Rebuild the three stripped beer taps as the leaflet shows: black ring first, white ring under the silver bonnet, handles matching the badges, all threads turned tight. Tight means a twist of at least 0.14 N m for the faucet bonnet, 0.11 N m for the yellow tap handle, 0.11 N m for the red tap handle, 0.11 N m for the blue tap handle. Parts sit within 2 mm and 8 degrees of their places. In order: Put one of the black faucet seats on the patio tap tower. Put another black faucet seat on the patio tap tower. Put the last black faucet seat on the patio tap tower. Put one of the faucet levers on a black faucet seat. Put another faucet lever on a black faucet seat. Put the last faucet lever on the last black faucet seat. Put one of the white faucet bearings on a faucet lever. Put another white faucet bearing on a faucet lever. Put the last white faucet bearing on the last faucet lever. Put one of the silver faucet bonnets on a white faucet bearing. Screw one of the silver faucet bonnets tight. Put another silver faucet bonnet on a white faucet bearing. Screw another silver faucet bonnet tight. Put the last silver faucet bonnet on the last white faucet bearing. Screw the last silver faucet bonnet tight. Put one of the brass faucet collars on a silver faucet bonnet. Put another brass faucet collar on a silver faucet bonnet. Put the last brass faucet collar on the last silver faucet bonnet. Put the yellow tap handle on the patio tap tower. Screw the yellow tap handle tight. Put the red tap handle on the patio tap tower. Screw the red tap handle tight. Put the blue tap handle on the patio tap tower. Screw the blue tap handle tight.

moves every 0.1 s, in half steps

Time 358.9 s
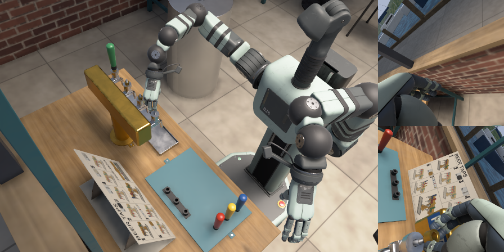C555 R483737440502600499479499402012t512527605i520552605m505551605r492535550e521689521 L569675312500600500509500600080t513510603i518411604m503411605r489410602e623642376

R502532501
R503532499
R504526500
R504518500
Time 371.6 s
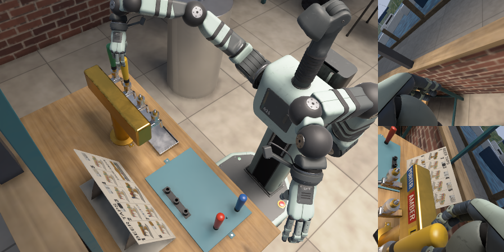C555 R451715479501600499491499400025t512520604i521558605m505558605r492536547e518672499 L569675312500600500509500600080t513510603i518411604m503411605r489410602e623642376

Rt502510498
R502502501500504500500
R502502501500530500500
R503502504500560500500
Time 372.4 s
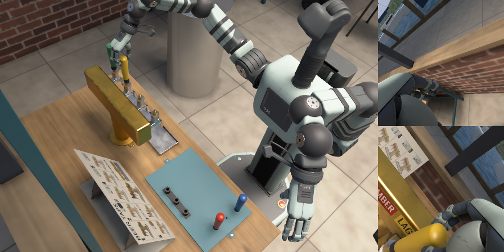C555 R451716479502600498422500437025t512520605i521558605m505558605r492536547e526678520 L569675312500600500509500600080t513510603i518411604m503411605r489410602e623642376

R504500500502608501500
R506500501499612502500t503511498i498494499
R506500501500614500500e500438440
R504502500500616500500e505408393
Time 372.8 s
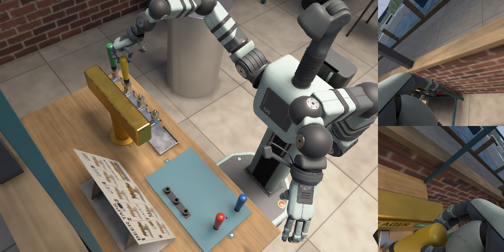C555 R451716479502600498401502517025t513520605i520559605m505558605r492536547e527671516 L569675312500600500509500600080t513510603i518411604m503411605r489410602e623642376

R505502498502616501500e506408354
R506502501502616501500e499436324
R505504503500614500500t501507498i500495499m500497499e487478311
R504502502500600500500t500502500i500499500m500499500e479522328
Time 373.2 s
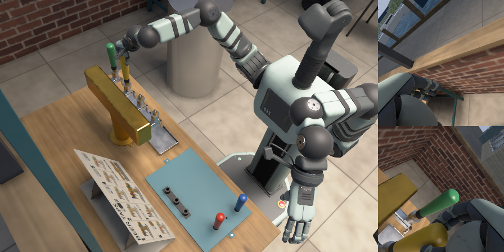C555 R452716480501600499448502585025t514520604i520559605m505558605r492536547e527657481 L569676311500600500509500600080t513510603i518411604m503411605r489410602e623642376

R503502499500576500500t500499500i500501500m500501500e475548359
R500502496499542502500
R499500497i500501500m500501500
R503498504500488500500t500499500i500501500m500501500
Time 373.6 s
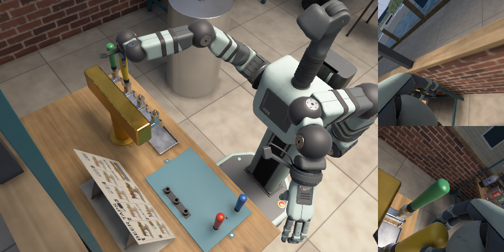C555 R451716479500600499473501596028t513518605i520560606m505559605r492536547e523664462 L569676311500600500509500600080t513510603i518411604m503411605r489410602e624642376

R505498504500468500500t500497500i500504500m500504500
R504498500498452499500t500494500i500505500m500506500r500499503
R503498499498438499500t500496500i500503500r500499504
R500498500500416500500r500499504
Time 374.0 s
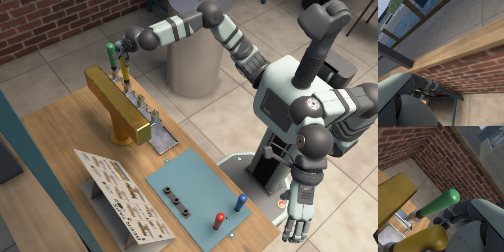C555 R451716479501600499435502576038t513514605i520565606m505564605r492535550e530655476 L569675312500600500509500600080t513510603i518411604m503411605r489410602e624642376

R501498498499402502500r500499505
R503498499499422502500r500499504
R503498499499450502500r500499503
R501500498500462500500r500500502
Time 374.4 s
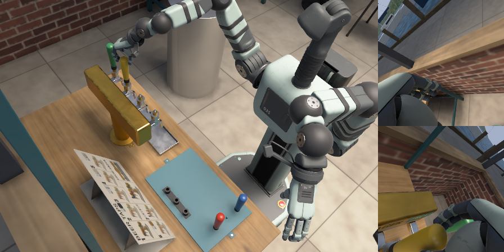C555 R451716479500600498406501533039t513513605i520565606m505565605r492534555e537652495 L569675312500600500509500600080t513510603i518411604m503411605r489410602e623642376

R502500496500464500500
R502498496500464500500e484538570
R504496500500460500500e457580597
R504498506499442497500e451608601
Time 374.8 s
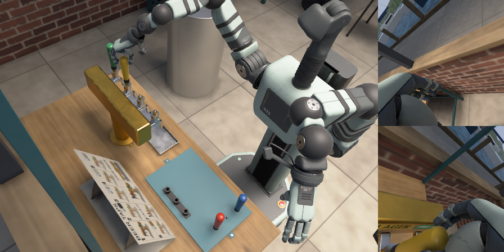C555 R451716478501600498400501502039t513513605i520565606m505565605r492534555e534660511 L569676311500600500509500600080t513510603i518411604m503411605r489410602e623642376

R502500505499422497500e462602579
R503502504500406500500
R504500497500394500500
R504496495502390501500
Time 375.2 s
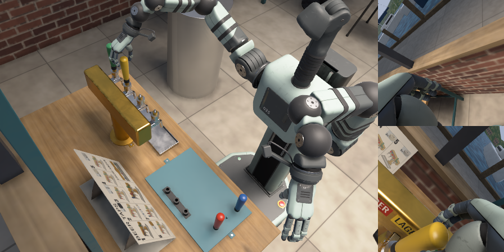C555 R451716479502600498417501444039t513513605i520565606m505565605r492534555e529675522 L569675312500600500509500600080t513510603i518411604m503411605r489410602e624642376

R504496497501396503500e469486445
R504498500500404500500t499502500i500498500m500498500
R504500497500418500500t499506500i500494500m500495500e456486403
R504496495499436502500t500509500i500491500m500491500
